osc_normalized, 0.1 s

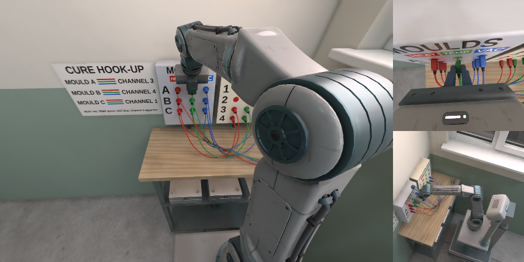R 562 133 275, 49 0 -87, 0 -100 0, 13. Base. Camera 8 145 539, 76 -4 -65, -6 -100 0

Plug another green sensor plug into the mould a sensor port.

[0.037, 0.001, -0.001, 0.000, 0.000, 0.000, 1.00, 0.000, 0.000, 0.000]
